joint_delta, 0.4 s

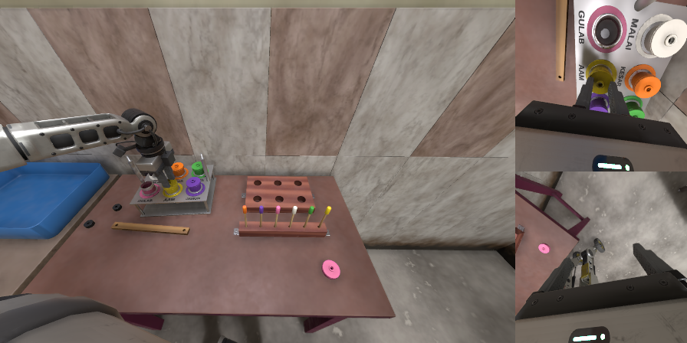R joints 106 101 -93 129 -85 101 -131, 270 -400 1053, 0 0 -100, -34 -94 0, 110. L joints 79 74 -92 94 -94 78 -56, 421 422 928, 0 0 -100, 97 23 1, 28. Torso joints 463. Base. Camera 120 23 1341, 70 21 -68, 28 -96 0

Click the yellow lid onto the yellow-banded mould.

R500501500500500500499500 L515507511516504525507501 B500500500
